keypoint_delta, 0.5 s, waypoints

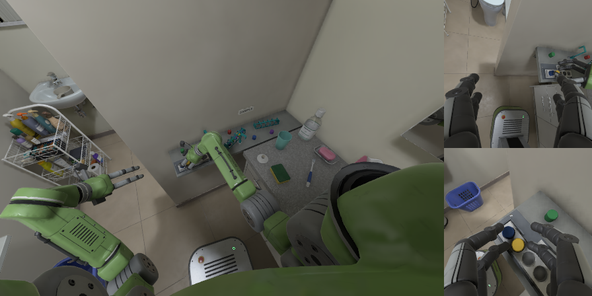R -192 665 417, -61 78 13, 20 0 98, 44, tips 18 -31 147, 18 30 147, -18 23 145, -18 -23 145. L -391 543 246, 9 80 59, 88 -34 33, 126, tips 18 74 147, 18 -74 147, -18 -74 147, -18 74 147. Base. Head -16 53. Camera 1620, 0 80 60, 100 0 0

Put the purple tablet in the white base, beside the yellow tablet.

R525470516496500527524500529t500498500i500503500m500510502r500490502 L501500500499500500499499500 B500500501 E503500
